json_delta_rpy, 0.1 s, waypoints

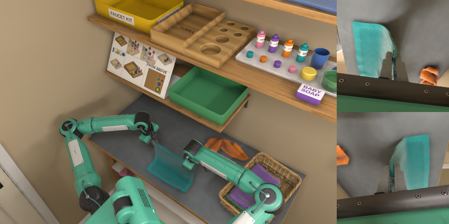R 516 43 152, 21 14 -97, -98 -1 -21, 7. L 513 282 154, 21 -15 -97, 98 1 21, 5. Base. Camera -167 -389 1362, 54 45 -71, 61 -79 -4

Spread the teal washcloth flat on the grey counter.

{"right": {"position": {"x": 35.8, "y": -0.8, "z": -31.0}, "rotation": {"roll": 0.2, "pitch": 1.6, "yaw": 0.0}, "grip": 0.04}, "left": {"position": {"x": 37.1, "y": 0.9, "z": -30.3}, "rotation": {"roll": 0.2, "pitch": 1.4, "yaw": 0.0}, "grip": 0.00}, "base": {"forward": -0.1, "left": -0.1, "turn_left": 0.0}}
